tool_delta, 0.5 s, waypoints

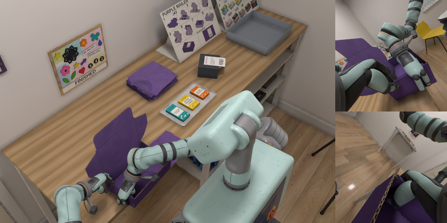R -152 1152 596, 0 100 0, -64 0 -77, 3, tips 12 26 103, 17 41 104, 2 42 103. L -215 1069 615, 30 93 21, -39 32 -86, 7, tips 13 -29 104, 18 -49 106, 3 -49 105. Base. Camera 1974, 0 73 68, 100 0 0

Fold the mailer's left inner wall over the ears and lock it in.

R500500500500500500497t505535480i498476484m503489493 L494485512486486525499t500499500i500500500m500500500 B500500500
